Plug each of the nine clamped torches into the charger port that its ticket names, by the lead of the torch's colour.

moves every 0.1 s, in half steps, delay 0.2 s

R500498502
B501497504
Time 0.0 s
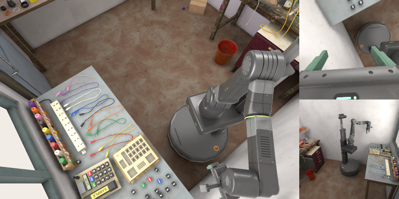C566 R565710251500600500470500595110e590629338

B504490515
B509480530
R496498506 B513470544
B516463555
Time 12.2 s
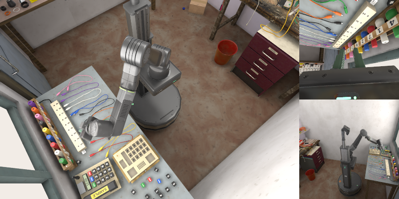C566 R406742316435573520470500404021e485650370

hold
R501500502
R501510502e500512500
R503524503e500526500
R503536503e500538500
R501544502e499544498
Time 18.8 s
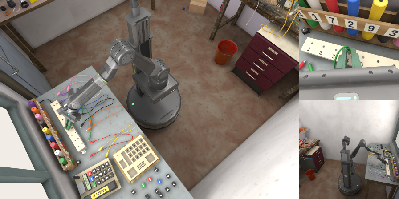C566 R370775324462570440415499552010e464683396

hold
hold
hold
hold
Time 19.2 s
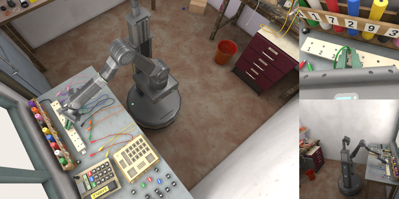C566 R370775324462570440415499552010e464683395

hold
R502500499497500500500
R503504497
R503508500
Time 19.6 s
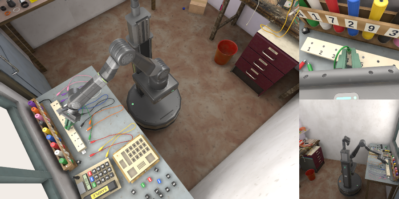C566 R370775324462570439415499552010e464683396

R503510500500502500500
R503516500
R503522500
R503526500
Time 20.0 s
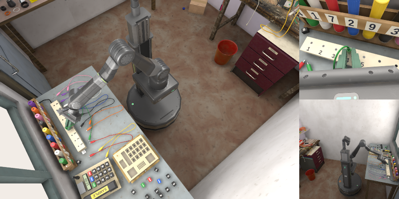C566 R370777324462569439415500553010e463684395

R503532500
R503536500
R503530500
R503522500
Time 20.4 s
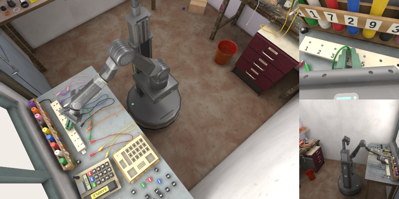C566 R370779324460568438415499553010e462685395

R503512500
R503502500
R504492502
hold
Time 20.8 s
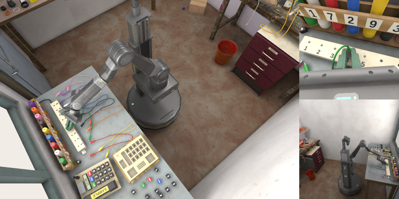C566 R370779324461568438415500553010e462685395

hold
R504496502
hold
hold
hold
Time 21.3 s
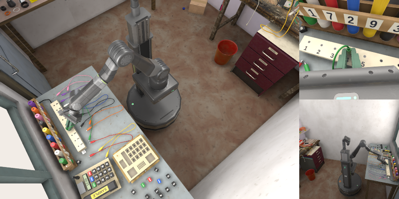C566 R370779324462569439415500553010e462684394

R504496502500500500511
hold
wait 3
R505494506
R511484517
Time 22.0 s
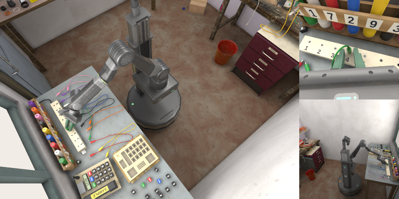C566 R371778324462569439415500553021e463684395

R524470537499504498500
R535458554497508497500
R543452569494512492500
R548452575490520488500
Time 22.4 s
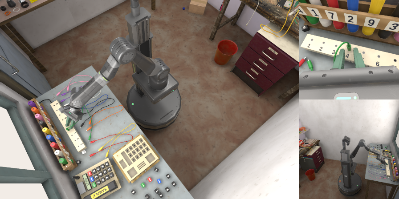C566 R374774330461569439416501555021e469679401

R543462563486526480500
R536476543481532472500
R530490519475540458500
R531496502469550445500
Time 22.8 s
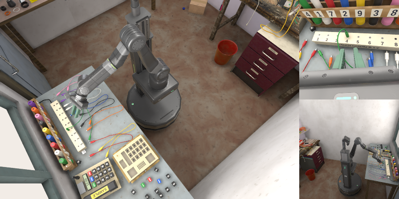C566 R383765344459568440428516567021e480672411

R533502490465554438500
R534506481464556433500
R533508477466558432500
R532508476467558431500
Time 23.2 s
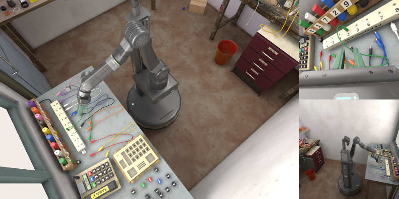C566 R390765344465570437472556578021e482671412

R532512473469556429500
R528512471472556427500
R528516468475556427500
R527518467477556427500
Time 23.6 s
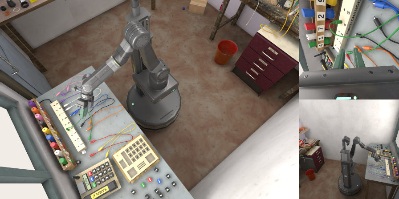C566 R396767338474570434539570560021e481672410

R524522464482556426500
R522528461483556425500
R516534460487550432500
R510536460492540441500
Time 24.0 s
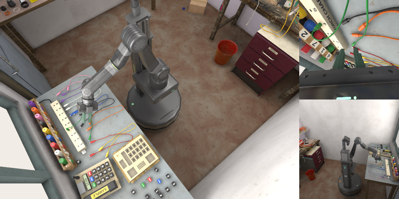C566 R402772331485571431589539522021e477674405

R505530466496528459500
R502522477499516477500
R501512492499508490500
hold
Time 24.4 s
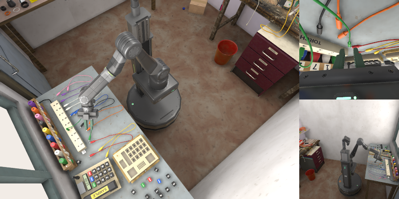C566 R403779323494572431600503494021e471679399

hold
hold
R501500492498500501495
R500504482
R499508472
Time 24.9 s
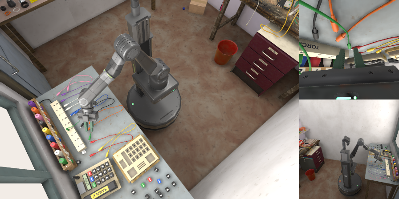C566 R403780322495572430600500492021e470679399

R500512469
R501518470
R500520476498500501500
R500518484
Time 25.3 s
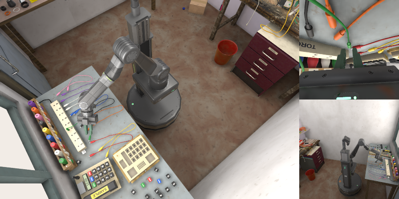C566 R402783316494571430600500492016e468682394

R502516493
R503510497
R503504500
hold
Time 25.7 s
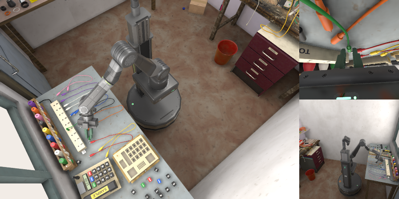C566 R402787313494571430600500492016e466683392

hold
R500500500500500500484
hold
hold
R503498500
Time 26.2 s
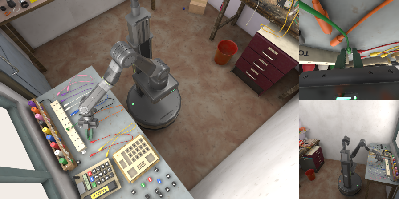C566 R402787312494571430600501492016e466684392

hold
hold
hold
hold
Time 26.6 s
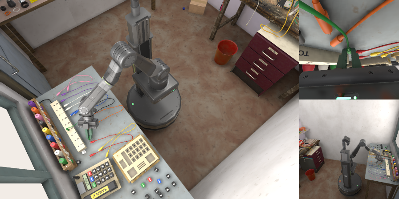C566 R402787312494571430600501492010e466684392

R503486500500498503500
R504468502499494508500
R510446502503482521500
R516430500508470538500
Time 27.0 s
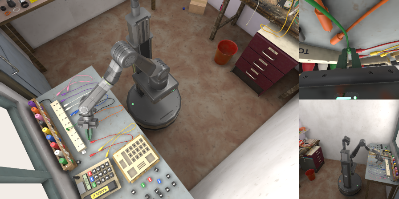C566 R402784312494571429600503494010e468682393

R519424492517454554500
R518428484525442563500
R510438478527438566500
R502446469530438566500
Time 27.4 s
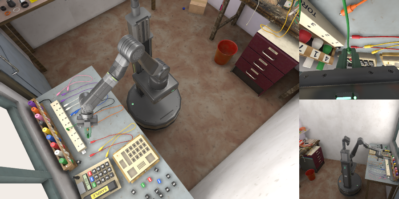C566 R406769311489576435588538529010e478677397

R497452463533438566500
R495456460536438567500
R491458458539440567500
R485458455540442566500
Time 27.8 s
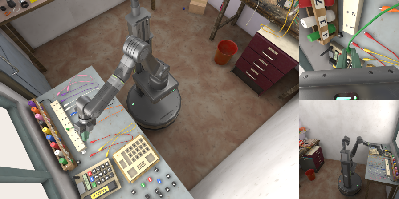C566 R405758303477582448537557573010e483677393

R478462450542442564500
R469464445542446564500
R448472439541456560500
R430482436535466554500
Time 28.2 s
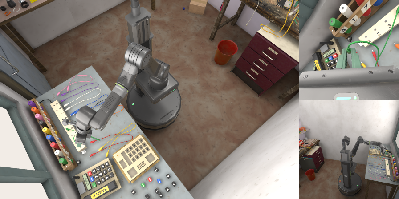C566 R400750292457581460476532591010e484680384

R422500440524480540500
R426508450512490526500
R444512469506496513500
R467512483501500507500
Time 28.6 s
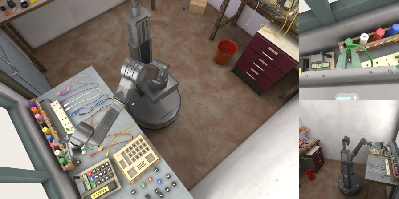C566 R384749279440573466454503589010e476692370

R486506493
hold
hold
hold
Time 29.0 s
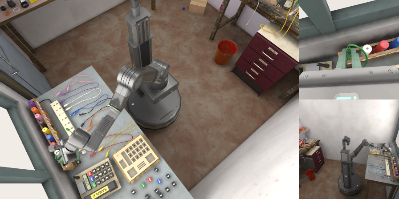C566 R380751276438571467454501589010e474696366

hold
hold
hold
hold
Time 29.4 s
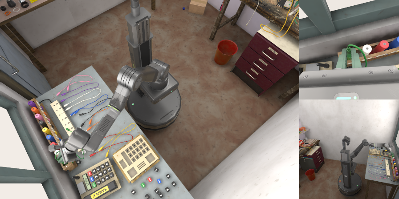C566 R380751276438571467454501589010e474696366

hold
R501500502501498502500
R500502503
R500506503501498502500
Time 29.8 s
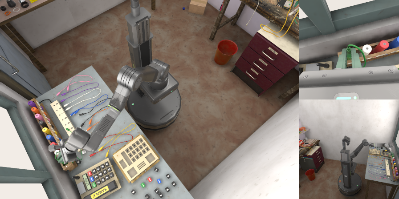C566 R380751276438571467453500588010e474696366

R501510502
R501516502
R501520502
R501528502
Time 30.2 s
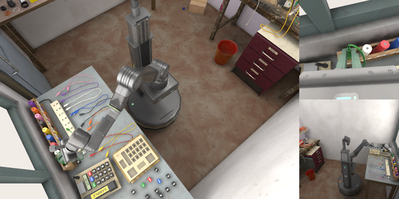C566 R380753276437570466452500588010e474696366

R501534502
R501536502
R501538502
R501528502
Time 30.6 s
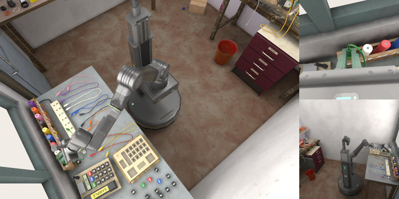C566 R380754276436568465452500588010e474696366

R501512502
R501502502
R503494503
R503492503
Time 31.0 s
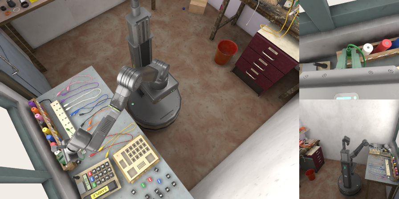C566 R380755276437570466452500588010e473696366

hold
hold
R503496503
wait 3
R503496503500500500511
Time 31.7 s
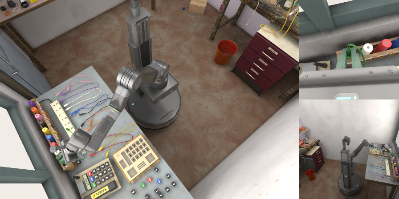C566 R380755276438571467452499588010e473696366

hold
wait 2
R505498503
R515492508
R531482518502498499500
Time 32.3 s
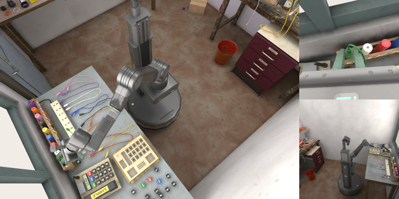C566 R380754276438571467452499588021e474696366

R554474530502496496500
R576470540502496493500
R594468551498498488500
R599476557493502482500
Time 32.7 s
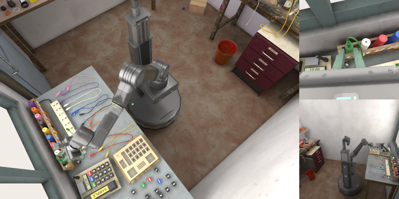C566 R386751280439572466451499587021e478690371

R589488558486508475500
R570502561477520464500
R548514572468536454500
R530522582463550445500
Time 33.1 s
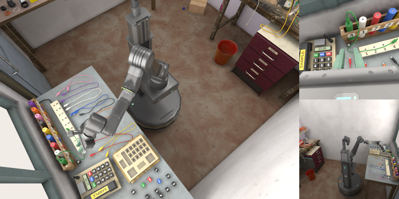C566 R408746293450578462455514588021e491676389

R516528584462556440500
R505530580462560440500
R498530578463562442500
R497532576465564441500
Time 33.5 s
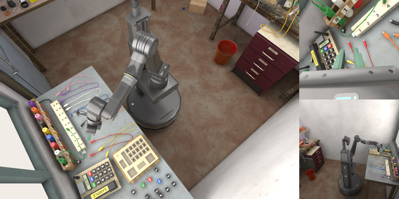C566 R414751308465583456496545589021e492672400

R494534573466564442500
R490534572468566444500
R486538570470566444500
R483544567470566444500
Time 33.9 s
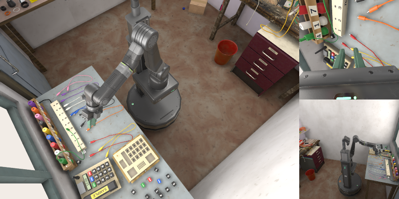C566 R413759327480581445564554555021e491670410

R478550564472566445500
R474554556476562447500
R470558544479554454500
R469552532486542465500
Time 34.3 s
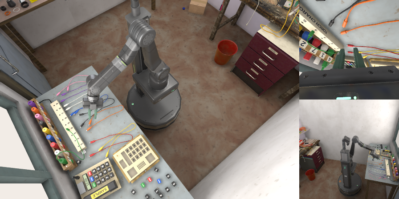C566 R409768340483576437595530510021e487670413

R477538517492526478500
R487522506497512490500
R494508502
R500502500500502500500
